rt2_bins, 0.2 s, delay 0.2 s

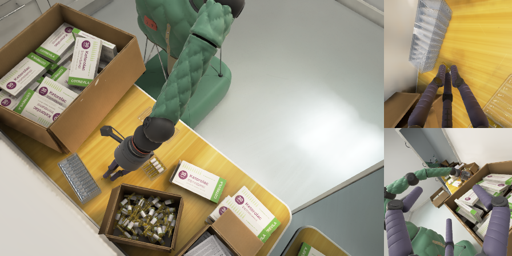R 466 -99 317, 24 97 -7, 97 -24 -3, 102. L 726 324 19, 57 -27 -78, -72 -62 -31, 13. Camera 830 632 884, -39 -24 -89, -64 76 8

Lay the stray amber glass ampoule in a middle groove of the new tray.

0 128 128 128 128 128 128 0 109 127 142 128 128 134 230
